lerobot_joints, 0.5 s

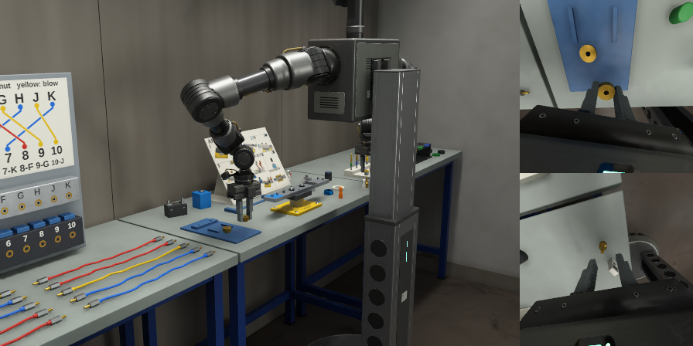R joints 65 82 -122 127 -40 -33 30, 209 -457 82, 0 0 -100, -100 1 0, 35. L joints 66 65 -122 127 -47 -38 -55, 249 381 66, 0 -1 -100, -25 -97 0, 27. Torso joints 933. Base. Camera -867 1745 613, 59 -77 -22, -79 -61 -1
{"right_j1.pos": 65.1, "right_j2.pos": 82.1, "right_j3.pos": -122.2, "right_j4.pos": 126.6, "right_j5.pos": -40.3, "right_j6.pos": -32.8, "right_j7.pos": 30.3, "right_grip.pos": 32, "left_j1.pos": 65.8, "left_j2.pos": 64.8, "left_j3.pos": -121.9, "left_j4.pos": 127.3, "left_j5.pos": -47.2, "left_j6.pos": -38.4, "left_j7.pos": -54.7, "left_grip.pos": 25, "t1.pos": 932.6, "forward.pos": 0.0, "left.pos": 0.0, "turn_left.pos": 0.0}

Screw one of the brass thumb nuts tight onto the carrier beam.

{"right_j1.pos": 65.1, "right_j2.pos": 82.2, "right_j3.pos": -122.2, "right_j4.pos": 126.7, "right_j5.pos": -40.2, "right_j6.pos": -32.8, "right_j7.pos": 30.2, "right_grip.pos": 32, "left_j1.pos": 75.7, "left_j2.pos": 38.1, "left_j3.pos": -124.8, "left_j4.pos": 140.2, "left_j5.pos": -68.3, "left_j6.pos": -40.2, "left_j7.pos": 16.8, "left_grip.pos": 0, "t1.pos": 932.2, "forward.pos": 0.0, "left.pos": 0.0, "turn_left.pos": 0.0}
